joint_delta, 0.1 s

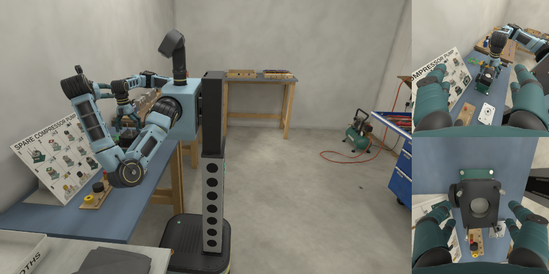R joints 94 25 -85 114 101 -94 -90, 346 -19 174, -8 1 -100, -100 0 8, 95, tips 18 -56 131, 19 55 131, -19 56 131, -19 -56 131. L joints 20 58 35 125 -53 90 -96, 345 241 420, 33 -87 -36, -90 -41 16, 112, tips 19 66 131, 19 -66 131, -19 -66 131, -19 66 131. Torso joints 657. Base. Camera -204 1111 667, 11 -90 -42, -99 -12 0

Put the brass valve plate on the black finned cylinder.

R536544536550504501604501t500501500i500500500m500500500r500500501 L501501500501500499501500 B500500500
